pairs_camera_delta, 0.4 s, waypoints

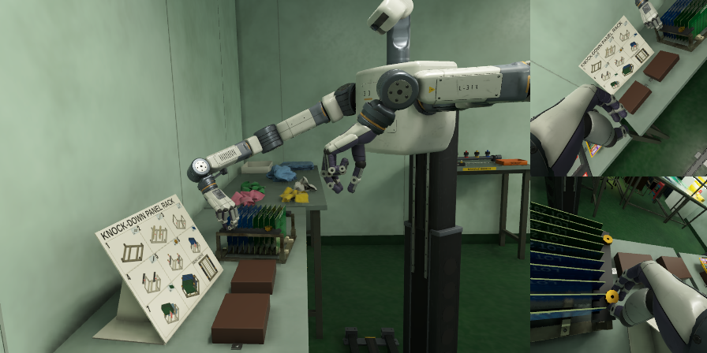R -130 174 1352, 8 95 29, 76 14 -63, 14, tips 15 31 124, 23 64 125, 6 55 123, -10 43 56, -22 41 51. L 170 21 817, 5 98 17, 91 3 -42, 11, tips 15 -34 124, 24 -60 126, 7 -60 126, -10 -40 66, -22 -39 59. Base. Camera 1336, -5 -99 -16

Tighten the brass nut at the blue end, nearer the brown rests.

R: position x=+3 y=-1 z=+1 rotation rx=-0.6 ry=-6.0 rz=-1.8 grip=-14 thumb thumb_x=+6 thumb_y=+27 thumb_z=-11 index index_x=-2 index_y=-18 index_z=-7 middle middle_x=+0 middle_y=-2 middle_z=-1 ring ring_x=+0 ring_y=+0 ring_z=+0 little little_x=+0 little_y=+0 little_z=+0 | L: position x=+1 y=+0 z=+0 grip=+1 thumb thumb_x=+0 thumb_y=+1 thumb_z=+0 index index_x=+0 index_y=-1 index_z=+0 middle middle_x=+0 middle_y=+0 middle_z=+0 ring ring_x=+0 ring_y=+0 ring_z=+0 little little_x=+1 little_y=-1 little_z=+0 | base forward=+0 left=+0 turn_left=+0.0
